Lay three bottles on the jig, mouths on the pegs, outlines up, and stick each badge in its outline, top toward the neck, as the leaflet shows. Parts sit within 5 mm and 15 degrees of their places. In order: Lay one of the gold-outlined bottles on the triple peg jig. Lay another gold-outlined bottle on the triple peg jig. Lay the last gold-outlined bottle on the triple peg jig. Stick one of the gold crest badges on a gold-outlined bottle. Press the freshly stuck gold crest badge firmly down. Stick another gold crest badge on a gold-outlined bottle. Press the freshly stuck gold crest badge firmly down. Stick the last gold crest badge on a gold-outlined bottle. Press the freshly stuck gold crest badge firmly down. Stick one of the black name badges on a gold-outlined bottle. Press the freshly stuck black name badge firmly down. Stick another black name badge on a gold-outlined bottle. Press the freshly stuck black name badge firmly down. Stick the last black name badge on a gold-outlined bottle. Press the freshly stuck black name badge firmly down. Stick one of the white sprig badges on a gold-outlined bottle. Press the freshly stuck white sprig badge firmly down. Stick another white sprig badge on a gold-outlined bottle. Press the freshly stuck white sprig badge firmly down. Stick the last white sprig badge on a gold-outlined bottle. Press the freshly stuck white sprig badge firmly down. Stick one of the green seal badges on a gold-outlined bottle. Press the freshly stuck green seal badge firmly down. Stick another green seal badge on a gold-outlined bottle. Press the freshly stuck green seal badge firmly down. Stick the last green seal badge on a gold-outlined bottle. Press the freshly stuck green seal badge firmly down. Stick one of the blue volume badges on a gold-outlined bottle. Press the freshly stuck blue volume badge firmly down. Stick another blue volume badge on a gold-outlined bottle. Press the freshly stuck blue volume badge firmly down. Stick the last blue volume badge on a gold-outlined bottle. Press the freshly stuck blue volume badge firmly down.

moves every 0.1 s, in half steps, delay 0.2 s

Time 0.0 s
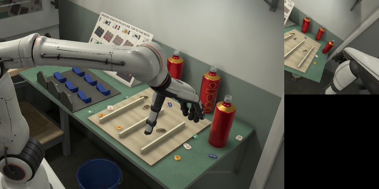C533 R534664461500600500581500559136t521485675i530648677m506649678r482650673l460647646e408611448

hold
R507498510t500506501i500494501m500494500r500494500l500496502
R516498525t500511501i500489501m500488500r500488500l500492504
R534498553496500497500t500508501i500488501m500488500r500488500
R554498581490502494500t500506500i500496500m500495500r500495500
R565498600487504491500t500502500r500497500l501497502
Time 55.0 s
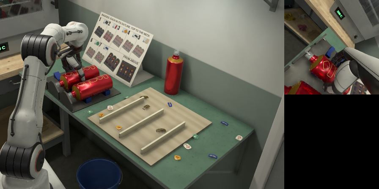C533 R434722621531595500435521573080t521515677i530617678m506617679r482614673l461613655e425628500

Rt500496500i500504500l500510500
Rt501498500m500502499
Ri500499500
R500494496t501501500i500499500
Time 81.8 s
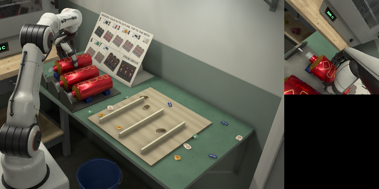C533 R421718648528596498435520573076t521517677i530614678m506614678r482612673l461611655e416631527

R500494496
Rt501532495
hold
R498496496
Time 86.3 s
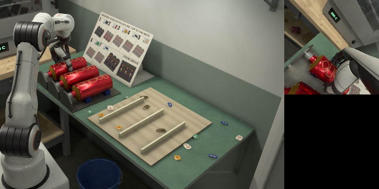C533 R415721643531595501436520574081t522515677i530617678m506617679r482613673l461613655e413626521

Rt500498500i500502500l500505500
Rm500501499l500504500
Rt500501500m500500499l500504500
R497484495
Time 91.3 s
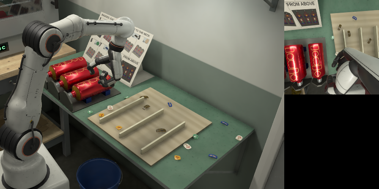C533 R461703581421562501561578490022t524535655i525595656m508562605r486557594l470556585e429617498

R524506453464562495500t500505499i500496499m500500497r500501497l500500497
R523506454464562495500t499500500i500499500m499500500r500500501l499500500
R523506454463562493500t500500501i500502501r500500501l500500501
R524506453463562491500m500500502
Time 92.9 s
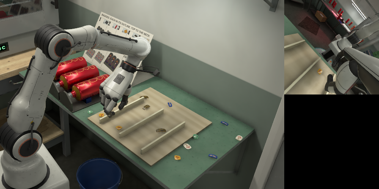C533 R489720542493599508439502421018t524539655i525594657m509562605r486557594l470556585e438620499

R503530492494508496500
R500514496
hold
R499498498
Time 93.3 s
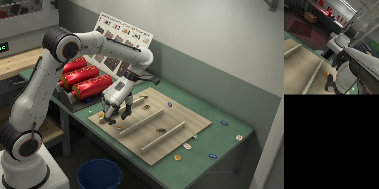C533 R491729539498600498428497430018t524539655i525594657m509562605r486557594l470556585e443623503

hold
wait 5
R499508498
R502518499500502500500
R504530500
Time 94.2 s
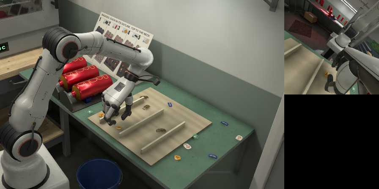C533 R491729539498600499429498430018t524539655i525594657m509562605r486557594l470556585e443623503

R504538500501502497500
R499534498
R498522496
R499508498
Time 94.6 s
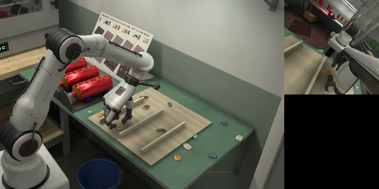C533 R492735540499600498428498431018t524539655i525594657m509562605r486557594l470556585e445625505

hold
Ri499500500
hold
Rt500504499i499498500
Rt500505500i501493501
Ri501490501
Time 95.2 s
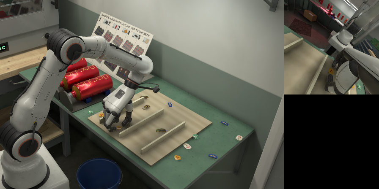C533 R492738540499600499427499431018t524539655i524594656m509562605r486557594l470556585e446626505

Ri500496500
Rt500501500i500496500
Rt500502500
Rt500503500
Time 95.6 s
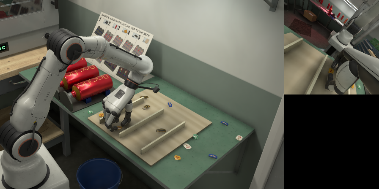C533 R492738540499600499427499431009t524544655i525587656m509562605r486557594l470556585e446626505

Rt500504500
Rt500501499i500499500
Rt501503498i501496499m500500498r500500497l500500498
R497486499m500500495r500500496l501500496
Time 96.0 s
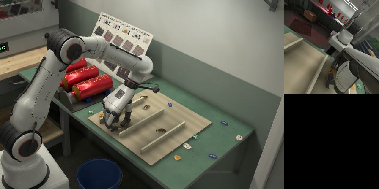C533 R492738540499600499427499431006t524547655i525585656m509562605r486557594l470556585e446626505

R495466503501496502500r500500496
R484442517501480502500t500503499m500500495r500500496l501501496
R469428532500460500500t500504499i500496498m500500496r500500496l500501496
R452426549499444498500i500495498m500500496r500500496
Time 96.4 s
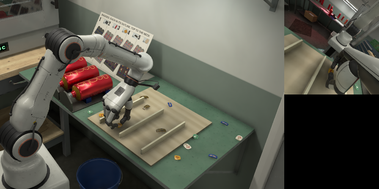C533 R491734540499600499430498429005t525547654i526584656m509562600r486557590l470556581e445625504

R442434560499434498500t500505498m500500496r500501496l500501497
R439448567497430499500m500500496r500501496l501501497
R438460565498430501500t501504498i501496498m500500496r499501496l501501497
R441468563500428500500m500501496r499501497l500501497
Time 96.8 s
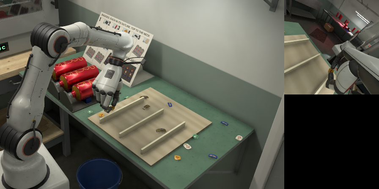C533 R481719552500600499467499406005t524547654i525584656m509562595r486558585l470557577e434620505

R442470560500424500500r499502498
R446474554500426500500t500503499m500501498l500501499
R449480551500426500500m500501500r500502499
R451482552502424499500
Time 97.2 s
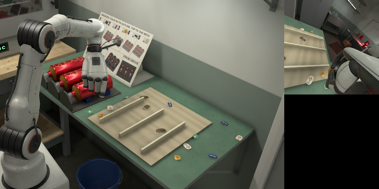C533 R468712566500600498523498403006t525547654i526584656m509563590r486559581l469558573e423618505

R452482549503424501500
R454482548503424501500
R456484547503424501500
R456486547503426501500i500497499m500500501r500500501l501500501
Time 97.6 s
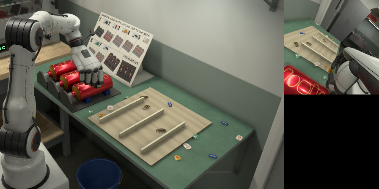C533 R457708578501600498573498431006t525547654i526584656m509564590r486560580l469559573e414616501

R456488547504426500500
R454488548504424500500
R453486546503424501500
R452486549504424503500
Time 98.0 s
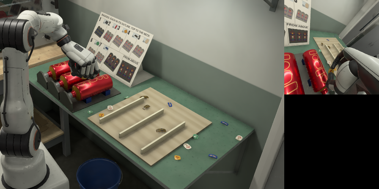C533 R447706589502600498598498482006t525547654i525584657m509564591r486560581l469559574e410613493

R453488551505426502500t500502499m500499501l500499501
R450490554505426502500r500500501
R450490554505428502500m500499502
R448490558505428502500l501500501
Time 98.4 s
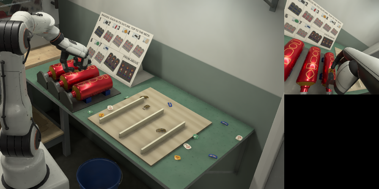C533 R437703601502600499592499540006t524547654i525584657m509563592r486560582l469558574e409611484

R445490561504430505500r500499501
R442494565504432505500m500500501
R443498567506436504500
R441506568504440505500
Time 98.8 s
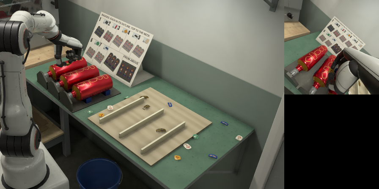C533 R424702615502600499557500582005t524546654i525584656m509562593r486560583l470558575e409611484

R443512567504446505500
R455522554504456505500
R467530538504466505500
R483528521504482505500
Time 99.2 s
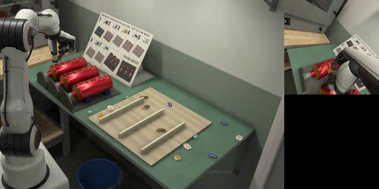C533 R411705629502600500516500599005t524546654i525584656m509562594r486559583l470558575e409613494

R494522507
R502512499
hold
hold
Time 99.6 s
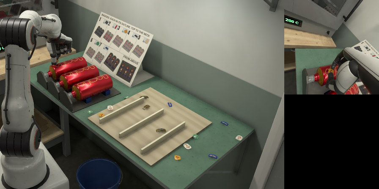C533 R407711634501600501504499600005t524546654i525584656m509562594r486559583l470558575e409615500

hold
R499498498501500502500
hold
hold
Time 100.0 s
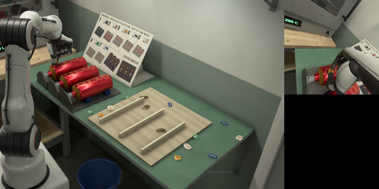C533 R407711634500600502505498600005t524546654i525584656m509562594r486559583l470558575e409615500

hold
hold
R502498499
R504498498
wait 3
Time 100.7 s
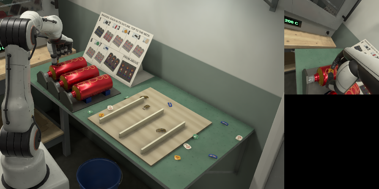C533 R407711634499600502504498600005t524546654i525584656m509562594r486559583l470558575e410615500

R499502498499502498500
R498506501499504498500
R497512504499504498500
R497518504498506496500t500501500i500498499m500500501r500500501l500500501
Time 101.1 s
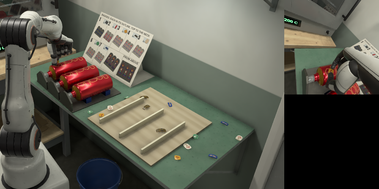C533 R407711634500600501505499600005t524546654i525584656m509562594r486559583l470558575e410615501

R498516501i500499500r500500501
R499510498499502498500t500499500i500501500m500500499r500500499l500500499
R501504497t500498500i500502500m500500499r500500499l500500499
Rt500497500i500503500
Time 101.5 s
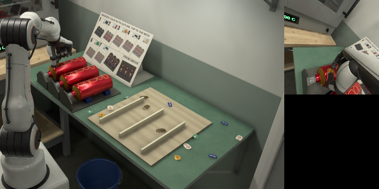C533 R407715635502600500509500600005t524546655i525584657m509562595r486559584l469558576e409616503

Rt500497500i499503500
R500496496t500496500i499506500m500500504r500499503l501500502
R502484490492500502500t500498500m500499508l500500504
R501472479481500502500m500500508l501498507
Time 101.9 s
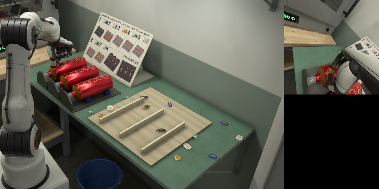C533 R407716635502600500509500600010t524543655i525587657m509562594r486559583l469558575e409616503

R503478465476500505500m500500507r499500503
R504494456474500506500m500500503l501498504
R503504470478500504500m500500503r500500503l500500502
R502506490484500503500r500500503l500500502
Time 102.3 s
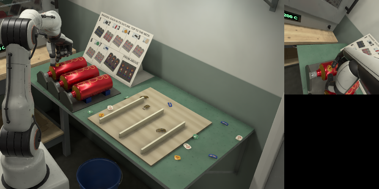C533 R407712629499599486509514599014t524542655i524592657m509562603r486558588l470556582e409616504

R502510499r500500503
R501512497496500500500r500500503
hold
R500504496r500499502
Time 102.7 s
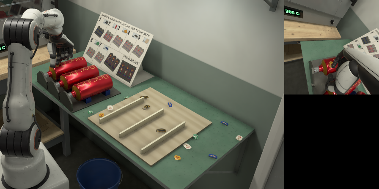C533 R408714626498597477509523597013t524542655i525591656m509562605r486558591l469556584e410618507

R498496496
R497490499
R495492503
R494498505
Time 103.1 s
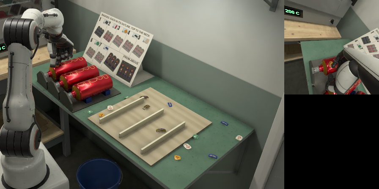C533 R407713626498597476509524597014t524542655i524592656m509562605r486557593l469556585e410618507

R495506504
R498510501
R499508498
hold
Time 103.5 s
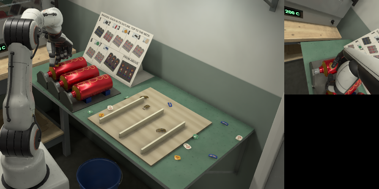C533 R406713627498597476509524597013t524542655i525591656m509562605r486557594l469556585e409619509

R500506496500500500500
hold
Ri499502502
R500502496
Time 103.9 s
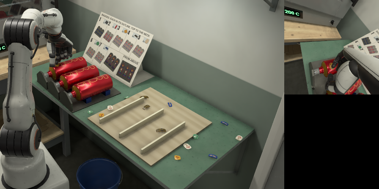C533 R406714628498597477509523597013t524542655i525590655m509562605r486557594l469556585e409619509

R500486496i499503502
R503464492498506501500t500497500i499506502
R509438487500526500500t499495500i499506500
R519424480504546498500t500496500i500503499
R529426468503560496500
